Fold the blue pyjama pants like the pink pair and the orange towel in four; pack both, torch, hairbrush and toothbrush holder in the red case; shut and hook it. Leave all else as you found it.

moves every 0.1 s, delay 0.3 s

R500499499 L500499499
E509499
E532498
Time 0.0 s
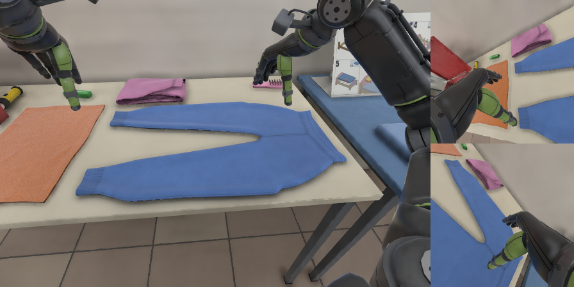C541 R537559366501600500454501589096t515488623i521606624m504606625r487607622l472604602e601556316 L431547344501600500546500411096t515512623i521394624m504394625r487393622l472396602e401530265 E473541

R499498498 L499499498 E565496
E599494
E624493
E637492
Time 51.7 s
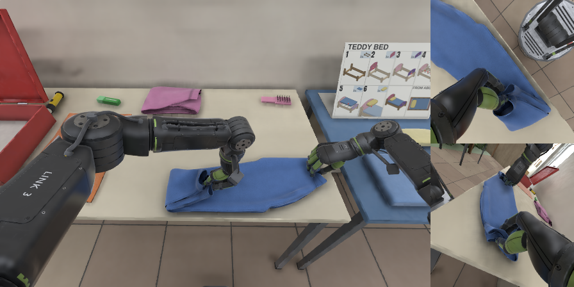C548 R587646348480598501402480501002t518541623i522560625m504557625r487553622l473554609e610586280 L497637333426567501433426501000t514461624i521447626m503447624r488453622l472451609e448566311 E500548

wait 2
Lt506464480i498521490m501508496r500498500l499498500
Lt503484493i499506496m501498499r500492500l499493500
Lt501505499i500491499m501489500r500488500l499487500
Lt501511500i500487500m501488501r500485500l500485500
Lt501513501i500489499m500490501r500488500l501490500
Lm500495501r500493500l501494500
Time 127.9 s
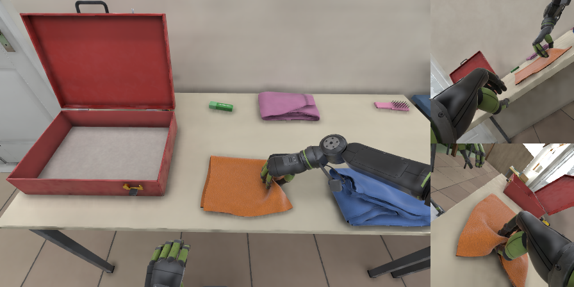C548 R545646337475597501403475502005t515527623i522548625m505548625r488547622l472550610e615577280 L482641284512569571488572432018t515469624i521437625m504437625r487436622l472434609e397612239 E500548

Rt505542480i496475486
R499498499500500499500
R499496499500500498500
R498492498500499497500
R497487499500499496500t506542479
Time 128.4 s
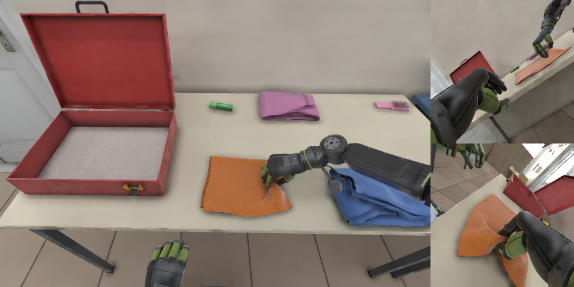C548 R545646337475597501403475502004t515529623i521549625m505548626r488547622l472549609e615577280 L482641284512569571488572432018t515469624i521437625m504437625r487436622l472434609e397612239 E500548

R496484499499500496500
R495484499499500495500
R494484499500500495500
R492484499500500495500
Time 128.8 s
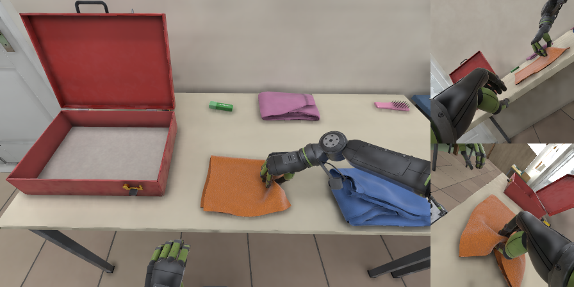C548 R545644336478598501402478501004t515529623i522549625m505549626r488547622l472549609e616574281 L482641284512569571488572432018t515469624i521437625m504437625r487436622l472434609e397612239 E500548

R492485499500500495500
R490486499500499495500
R489487499500499494500
R488487500500500494500e494487511
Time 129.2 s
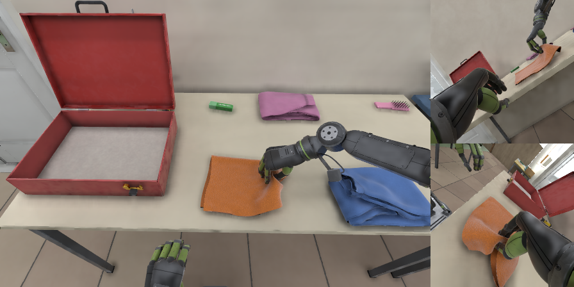C548 R542637336486599500401486502004t515529623i521548625m505548626r488547622l472549609e616570283 L482641284512569571488572432018t515469624i521437625m504437625r487436622l472434609e397612239 E500548

R487487500500500495500e494487510
R488489499500500496500
R491492499500500496500
R493494499500500497500
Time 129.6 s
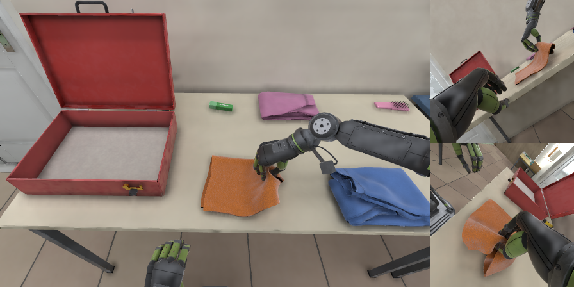C548 R539632336493600500400493501004t515529623i521548625m505548626r488547622l472549609e614565286 L482641284512569571488572432018t515469624i521437625m504437625r487436622l472434609e397612239 E500548

R495496499t506543479
hold
hold
hold
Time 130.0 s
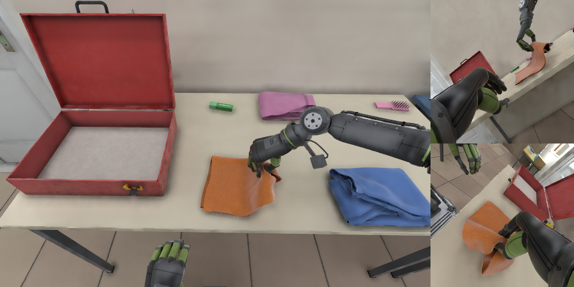C548 R535628336500600499400500501004t515529623i521548625m505548626r488547622l472549609e612562289 L482641284512569571488572432018t515469624i521437625m504437625r487436622l472434609e398612239 E500548

hold
R499498500500500499500
R496497500500500497500
R493495499500500494500
R489494499500500490500
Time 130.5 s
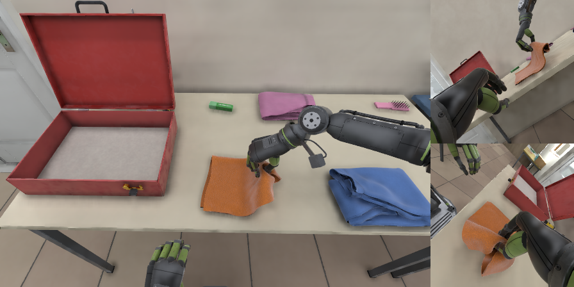C548 R534628336500600500400500501004t515529624i521548625m505548626r488547622l472549609e611562290 L482641284512569571488572432018t515469624i521437625m504437625r487436622l472434609e398612239 E500548

R486493500500500487500
R484494500500500486500
R484496500501501486500
R485498499501501486500e474485518
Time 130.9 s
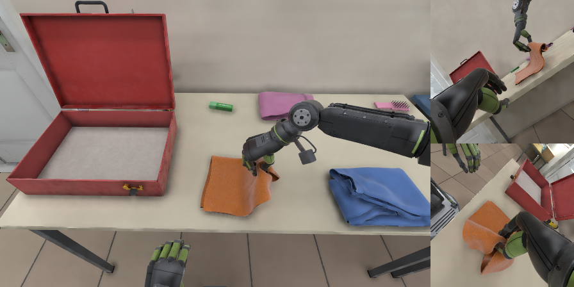C548 R532627336508600499400508501004t515529624i521548625m505548626r488547622l472549609e608559293 L482641284512569571488572432018t515469624i521437625m504437625r487436622l472434609e397612239 E500548

R485499499500500487500e471485518
R484501500500500487500
R484504500500500486500
R484507499500500486500
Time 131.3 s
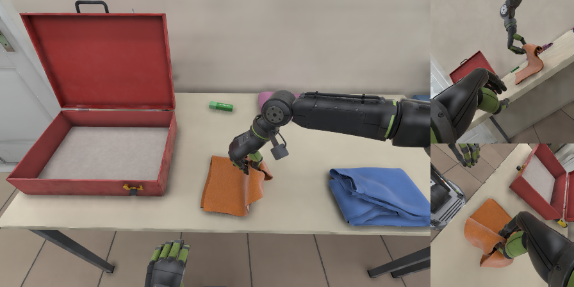C548 R526625337529596500404529502004t515529624i521548625m505548626r488547622l472549609e598553301 L482641284512569571488572432018t515469624i521437625m504437625r487436622l472434609e398612239 E500548

R484509499500500487500
R485510499500500487500
R486511499500500487500
R487512499500500487500
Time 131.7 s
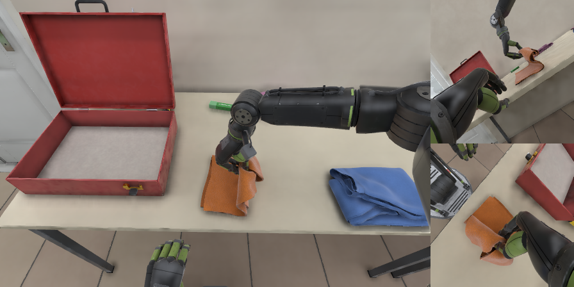C548 R519627337549587499413549502003t515529624i521548625m505548626r488547622l472549609e583550308 L482641284512569571488572432018t515469624i521437625m504437625r487436622l472434609e398612239 E500548

R488512500500499488500
R489514500500500489500
R490515500500500490500
R492514500500500491500
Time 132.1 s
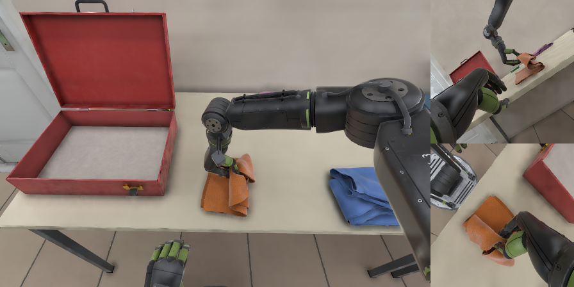C548 R514632337565576499424565501003t515529624i521548625m505548626r488547622l472549609e567551312 L482641284512569571488572432018t515469624i521437625m504437625r487436622l472434609e398612239 E500548

R493513499500500492500t506543478
R495510499500500494500e481513497
R497507499500499496500e489513497
R500503500501499498500
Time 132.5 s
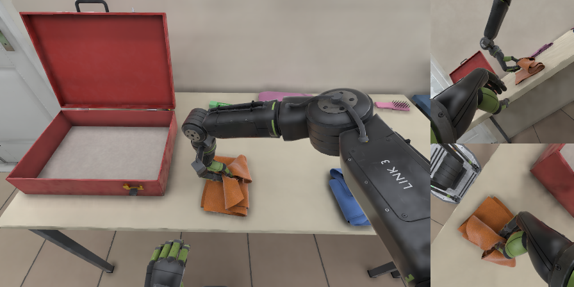C548 R510638338576565499435576501003t515529624i521547625m505548626r488547622l472549609e553556312 L482641284512569571488572432018t515469624i521437625m504437625r487436622l472434609e398612239 E500548

R501500499501500499500
hold
hold
hold
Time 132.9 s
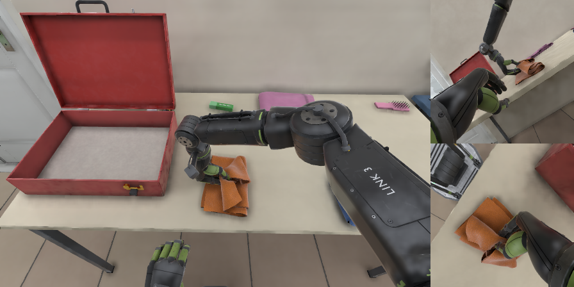C548 R509641338579561499439579501003t515529624i521547625m505548626r488547622l472549609e548561311 L482641284512569571488572432018t515469624i521437625m504437625r487436622l472434609e398612239 E500548

hold
R503497500500500506500t506542479i496477487m501487492
R505495500500500513500t504530488i498490494m500498496r499508501l498507501
R505496499500500516500t501507498i500511501m499515500r499517501l498516501
R503499499500500515500t501491500i500522501m500520500r499527501l500523500
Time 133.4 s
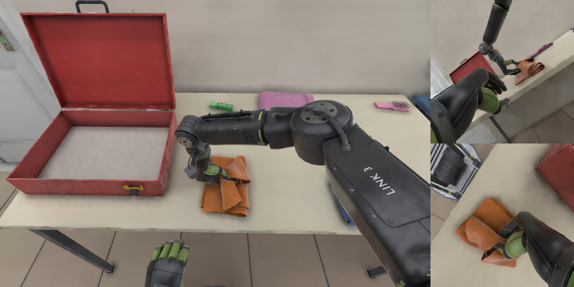C548 R509641338579561499439579501003t515529624i521547625m505548626r488547622l472549609e547561312 L482641284512569571488572432018t515469624i521437625m504437625r487436622l472434609e398612239 E500548

R501501499500500515500t501486501i502523499m500522499r501519500l501517499
R499501499500500515500t501484501i501520498m501516499r501511499
R500501499500500515500t500493501i500508499m500507500l501506499
R501501499500500515500t500499501i500501501
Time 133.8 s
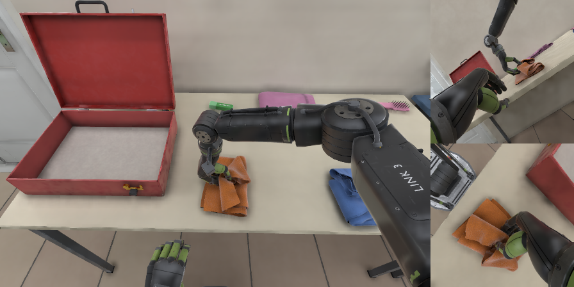C548 R509641338563578499422563501021t515528623i521564626m504564625r486569623l471568610e560560312 L482641284512569571488572432018t515469624i521437625m504437625r487436622l472434609e398612239 E500548

R501501499501500515500i500497501m500499501
R501501499501500515500t500502500e524507493
R500501499500500515500
R500500500500500515500
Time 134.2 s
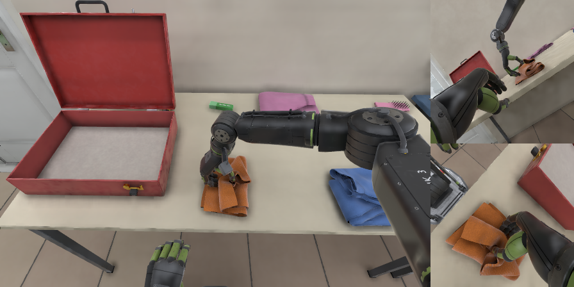C548 R508642338544590500410544501043t515518625i521576625m504575625r488575622l472576609e572563310 L482641284512569571488572432018t515469624i521437625m504437625r487436622l472434609e398612239 E500548

R501501499500500516500
R501500499500500516500t499500500
R501500499500500515500
R501500500500500514500
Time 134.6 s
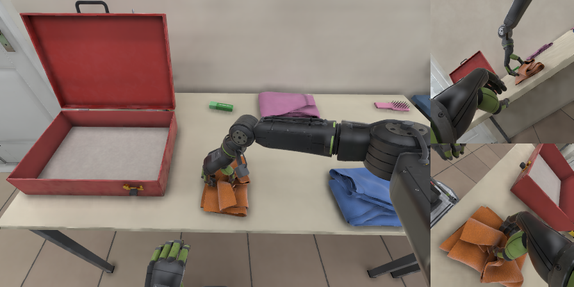C548 R507643338522598500402522501040t516519625i521575625m504575626r488575622l472577609e582567307 L482641284512569571488572432018t515469624i521437625m504437625r487436622l472434609e398612239 E500548

R499500500500500509500
R495500499
R491501499500500501500t499502500
R489501499
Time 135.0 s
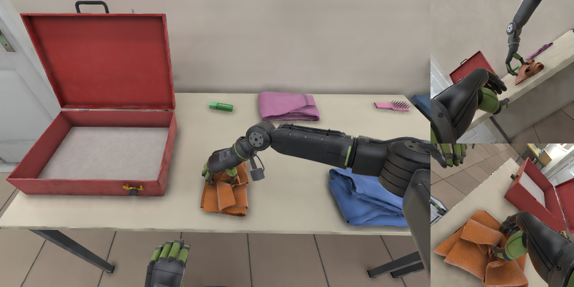C548 R506643338501600500400501501041t515518625i521575625m504575626r488575622l472577609e590574302 L482641284512569571488572432018t515469624i521437625m504437625r487436622l472434609e398612239 E500548

R488500499500500501500
R488500499
R488501499500500501500t501502499e492499504
R488501500500500501500t501503499
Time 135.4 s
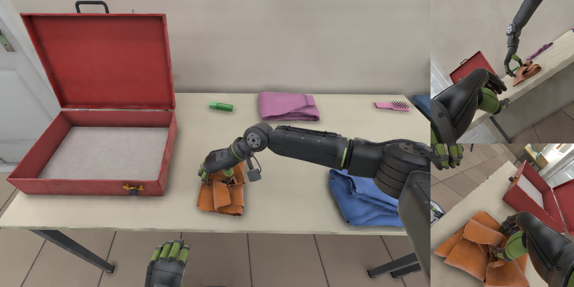C548 R503644338499600500400499501041t514518625i521575625m504575626r488575622l472577609e589576302 L482641284512569571488572432018t515469624i521437625m504437625r487436622l472434609e398612239 E500548

R488500500500500501500
R488500499500500502500t501502500
R488500499t501502500
R488500499
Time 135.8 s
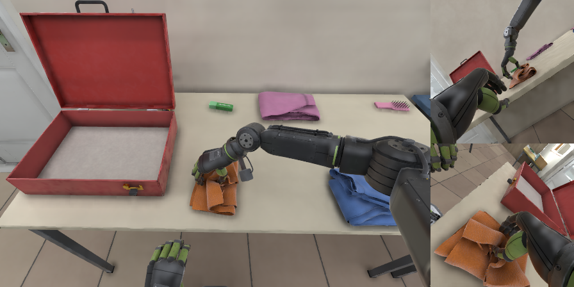C548 R497643338498600500400498501040t514519624i521575625m504575626r488575622l472577609e585575303 L482641284512569571488572432018t515469624i521437625m504437625r487436622l472434609e398612239 E500548

R488500499t501502500
R488501499
R488501499
R489500499
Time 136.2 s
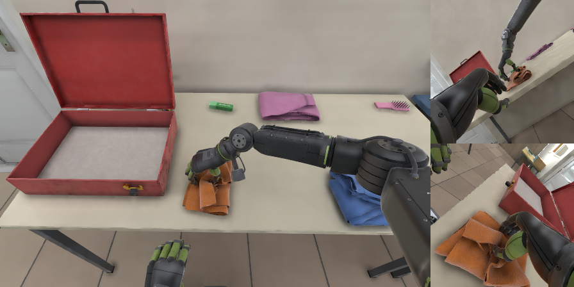C548 R492643338496600500400496501040t515519624i521575625m504575626r488575622l472577609e581576304 L482641284512569571488572432018t515469624i521437625m504437625r487436622l472434609e398612239 E500548

R490500498
R491500499t501501501
R493501499
R496501499
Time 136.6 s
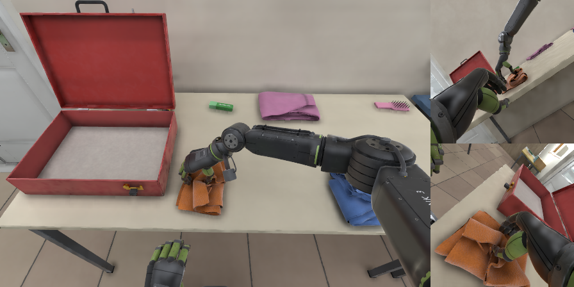C548 R488643338496600500400496501040t515520624i521575625m504575626r488575622l472577609e577577306 L482641284512569571488572432018t515469624i521437625m504437625r487436622l472434609e398612239 E500548

hold
hold
hold
R500495499t500503499
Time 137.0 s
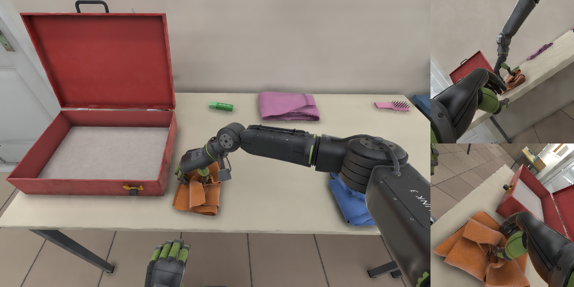C548 R485643338496600500400496501041t515518625i521575625m504575626r488575622l472577609e575577306 L482641284512569571488572432018t515469624i521437625m504437625r487436622l472434609e398612239 E500548

R500490498500500501500
R501484498500500502500
R503479499500500502500e507489502
R504478498501500502500t500499500e509486502
R506480497501500502500t500498500
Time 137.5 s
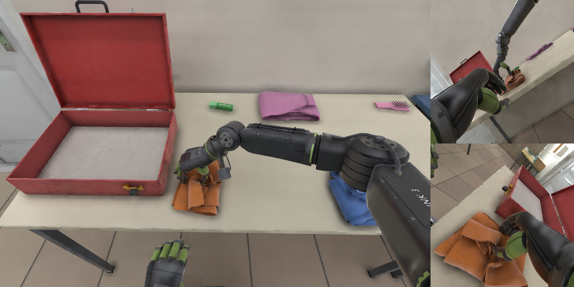C548 R484641338496600500400496501039t515521624i521575625m504575626r488575622l472577609e575576306 L482641284512569571488572432018t515469624i521437625m504437625r487436622l472434609e398612239 E500548

R511482495500500502500
R516483493499500502500
R519487492500500503500
R520491492500500503500
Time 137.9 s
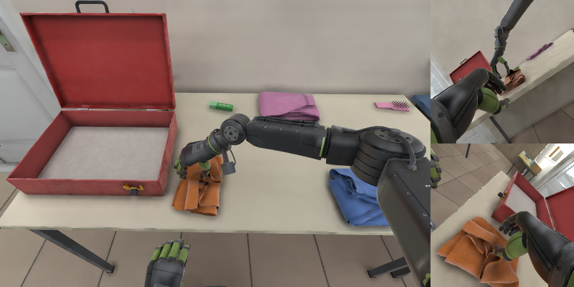C548 R486633337493600501400493501039t515521624i521575625m504575626r488575622l472577609e579572307 L482641284512569571488572432018t515469624i521437625m504437625r487436622l472434609e398612239 E500548

R520496491500500503500
R520500491500500503500
R518502492500500503500
R516503493500499503500
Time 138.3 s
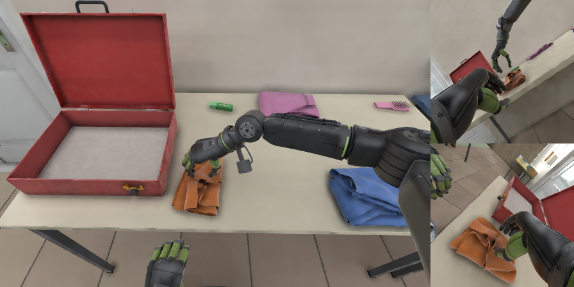C548 R493628335489599501401489501040t515520624i521575625m504575626r488575622l472577609e589570304 L482641284512569571488572432018t515469624i521437625m504437625r487436622l472434609e398612239 E500548

R513503494500499503500
R509502496
R504501497
hold
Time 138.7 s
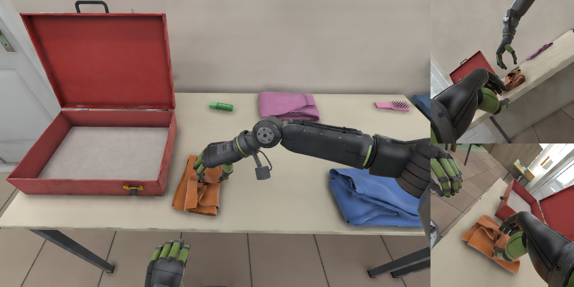C548 R500629332484599501401484501040t515520624i521575625m504575626r488575622l472577609e597572298 L482641284512569571488572432018t515469624i521437625m504437625r487436622l472434609e398612239 E500548

R500499499
hold
R500499499i500499500m500499500r500498500l500499500
R500502498500500501500t500505500i500497500m500498500
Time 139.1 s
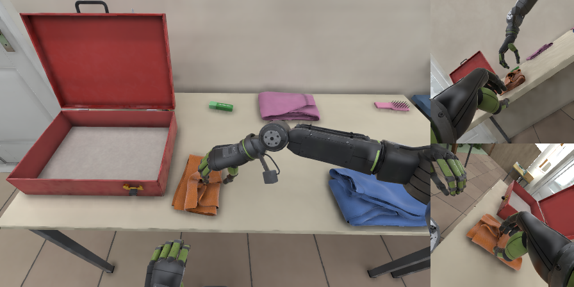C548 R503630331483599501401483501040t515520624i521575625m504575626r488575622l472577609e599573297 L482641284512569571488572432018t515469624i521437625m504437625r487436622l472434609e398612239 E500548

R500506496500499502500t499500500i500499500m500499500r500499500
R500510495500497504500t500505499i500497499m500498499
R500513494500496505500t500499500i499500500m500499500
R500514495499496505500i500501500
R500514496499497504500e499511495
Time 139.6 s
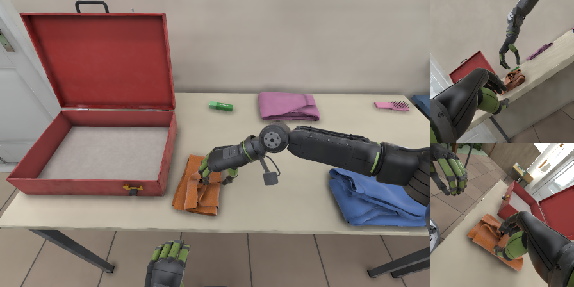C548 R503630330482598500402482501036t515522624i521573625m504573625r488573622l472576609e600575296 L482641284512569571488572432018t515469624i521437625m504437625r487436622l472434609e398612239 E500548

R500514496500497503500m500501500
R500514497500498503500
R500513498
R500511499
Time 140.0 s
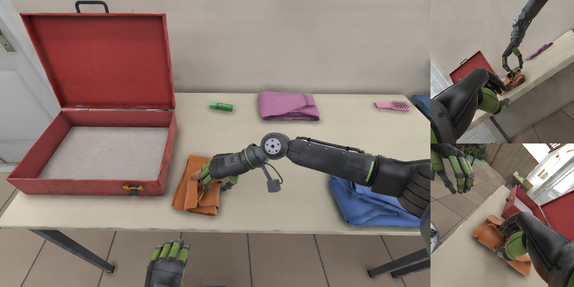C548 R502636328475597498403475495036t515522624i521573625m504572625r488573622l472576609e599581293 L482641284512569571488572432018t515469624i521437625m504437625r487436622l472434609e398612239 E500548

R501509499
R501506499
hold
hold
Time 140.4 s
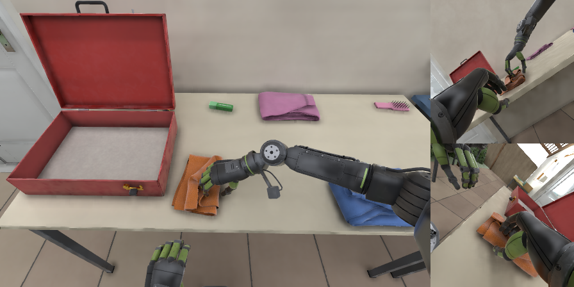C548 R502642327472596497404472493037t515521624i521573625m504573625r488573622l472576609e598585292 L482641284512569571488572432018t515469624i521437625m504437625r487436622l472434609e398612239 E500548

hold
R500500500
R499501500
R499502499
R500502499
R500501499r500499499
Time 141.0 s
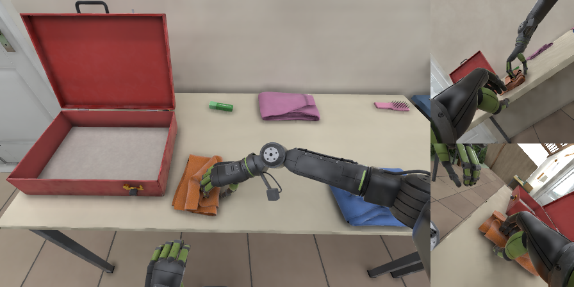C548 R502645327472596498404472493037t515521624i521573625m504573625r488574622l472576609e598586291 L482641284512569571488572432018t515469624i521437625m504437625r487436622l472434609e398612239 E500548

R499501499m500499500
hold
R500501500
R500501500
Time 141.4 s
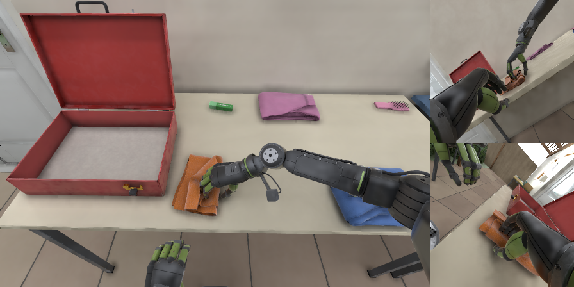C548 R502646327472596498404472493037t515521624i521573625m504573625r488573622l472576609e597587291 L482641284512569571488572432018t515469624i521437625m504437625r487436622l472434609e398612239 E500548

Rr500500501
Rm500501500
hold
Rr500501500
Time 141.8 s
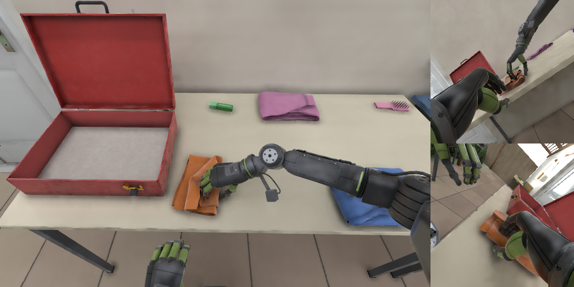C548 R502646327472596498404472493036t515521624i521573625m504572625r488573621l472576609e597587291 L482641284512569571488572432018t515469624i521437625m504437625r487436622l472434609e398612239 E500548

Rt500504500i500496500m500496500r500495500l500494500
R499500499500500500500
R498501499500500501500t500504500i500496500m500496500r500495500l500494500
R498501500t500503500i500495500m500496500r500495500l500495500
R498501500500500501500t500503500m500496500r500495500l501495500
R498501500500500501500t500503500i500495500m500496500r500495500l501495500
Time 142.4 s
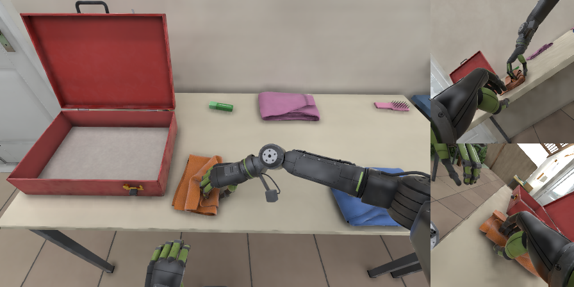C548 R502646327472596498404471493030t515525624i521570625m504570625r488569622l472571609e597587291 L482641284512569571488572432018t515469624i521437625m504437625r487436622l472434609e398612239 E500548

R499502500500500501500t500503500i500495500m500496500r500495500l500495500
R499503500500500501500t500504500i500495500m500496500r500495500l500495500
R499503500500500501500i500494500m500496501r500494500l500495500
R499503500500500501500t499499500i500494500m500496501r500494500l500495500
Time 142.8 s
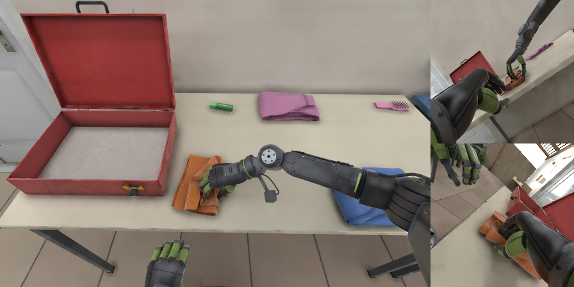C548 R500646327470595498405470493023t515527624i521565625m504565625r488564622l473565609e596588291 L482641284512569571488572432018t515469624i521437625m504437625r487436622l472434609e398612239 E500548

R499503500499500501500i500493499m500496500r500494500l500495500
R499503500499501501500i500493499m500495500r500494499l500495500
R499504500500501501500i500493499m500495500r500493499l500495500
R500504500500500501500i499494500m500495500r500494499l500495500
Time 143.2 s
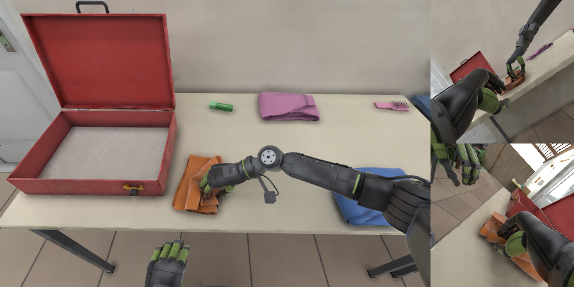C548 R499646327467594498406467492017t516528624i521560626m504560625r488559622l472559609e596590291 L482641285512569571488572432018t515469624i521437625m504437625r487436622l472434609e398612239 E500548

R500504500i499493500m500495500r500494500l500494500
Ri500492499m500494500r500495500
R501504500i500492498m500494500r500495500
Rt500504500i500496499m500498499
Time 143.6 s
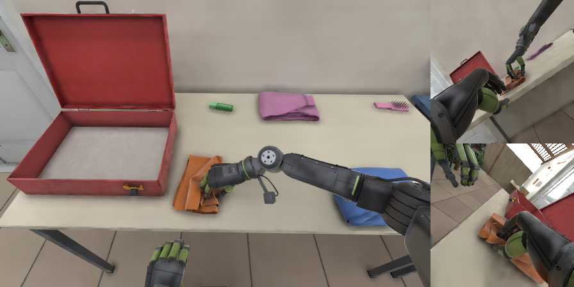C548 R499646328465594498407465493014t515526625i521555626m504556626r488552622l472553609e596591290 L482641285512569571488572432018t515469624i521437625m504437625r487436622l472434609e398612239 E500548

Rt501521495i498488496m500495497
Rt503538486i497480491m501490494
Rt505547477i497473486m501486493
R502504500
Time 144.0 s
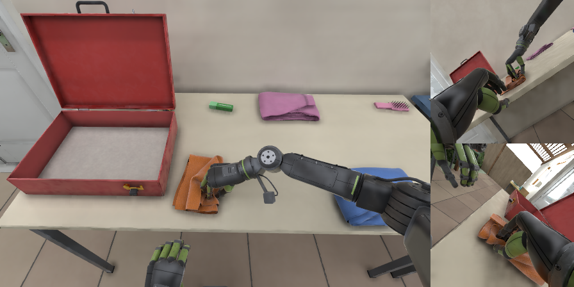C548 R498646327465594498407465493012t515525625i521551626m504553626r487548623l472549609e596591290 L482641285512569571488572432018t515469624i521437625m504437625r487436622l472434609e398612239 E500548

Rt505543477i496473485m500485493
R500499500500500500500t505543477i496472485
R500497500500500499500m500484492
R501496500499501496500t505543477
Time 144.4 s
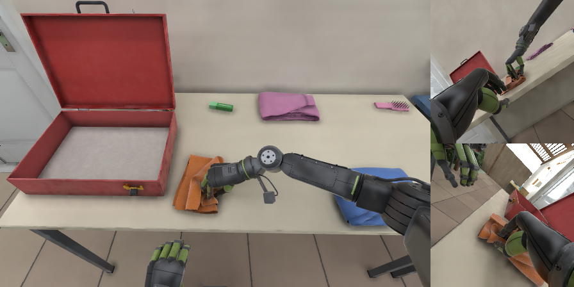C548 R498646328465594498407465493005t516532624i521551626m505553626r487549623l472549609e596591290 L482641285512569571488572432018t515469624i521437625m504437625r487436622l472434609e398612239 E500548

R500489499499502494500t505544477
R497479500500502492500
R496473500500502491500
R495471500500502491500t506544476m501484491
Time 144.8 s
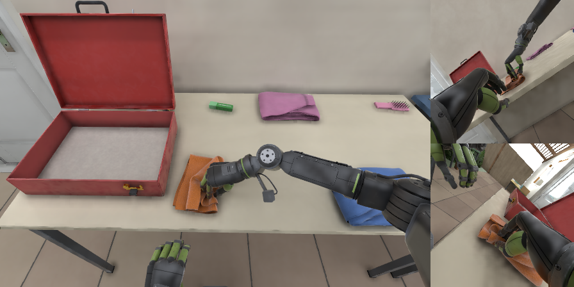C548 R498644327468595498405468494004t516532624i522551626m504552626r487548623l472549609e596589291 L482641284512569571488572432018t515469624i521437625m504437625r487436622l472434609e398612239 E500548

R494471500500502491500e495468517
R494471501500502490500
R494471501500502490500
R494472501500501491500
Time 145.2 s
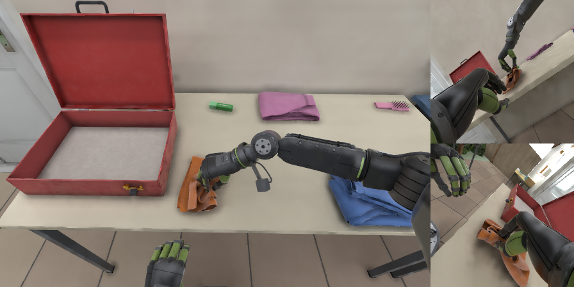C548 R497635328479598499402479496004t516532624i522551626m504552626r487548622l472549609e596579297 L482641284512569571488572432018t515469624i521437625m504437625r487436622l472434609e398612239 E500548

R495472501500501491500
R496472501500502490500
R498472501500501490500
R501472501500501489500
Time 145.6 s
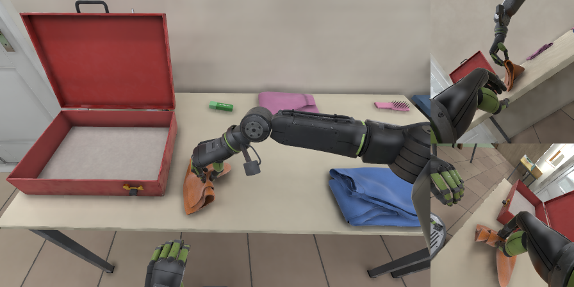C548 R495622329495600499400495499004t516532624i522550626m506552626r487548622l472549609e592566303 L482641284512569571488572432018t515469624i521437625m504437625r487436622l472434609e398612239 E500548

R502474502500501489500
R503477501500501490500e488475505 Le500499500
R503482500500500492500
R503486500501500494500
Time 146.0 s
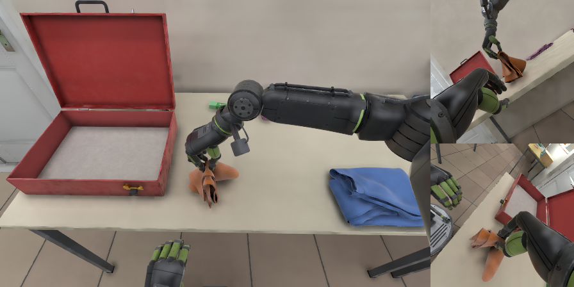C548 R495610330510599499401510501004t516531624i522550626m506552626r487547622l472549609e586555307 L482641284512569571488572432018t515469624i521437625m504437625r487436622l472434609e398612239 E500548

R503492500i496474486
R502496499500500499500
hold
hold
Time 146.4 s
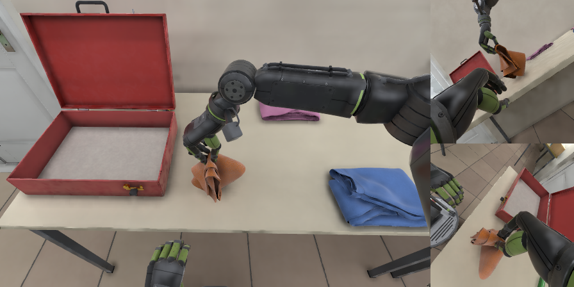C548 R497604330520598499402520502004t516531625i522550625m506551626r487547622l472549609e582547309 L482641284512569571488572432018t515469624i521437625m504437625r487436622l472434609e398612239 E500548

hold
hold
hold
hold
